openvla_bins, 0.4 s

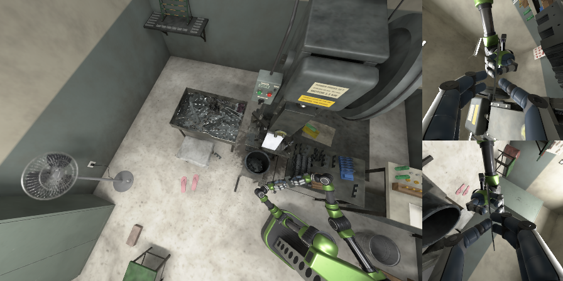R 705 357 1220, -88 36 29, -17 34 -93, 0, tips 0 -9 144, 12 4 145, -12 4 146. L 649 383 1248, 76 -34 -55, 38 -44 81, 20, tips 0 19 145, 12 -18 147, -12 -18 146. Base. Camera 2167, -9 -33 -94

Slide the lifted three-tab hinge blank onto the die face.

128 128 128 128 128 128 0 128 128 128 128 128 128 128 128 128 128 128 128 128 127 129 40 128 128 128 128 128 128 128 128 128 128 128 128
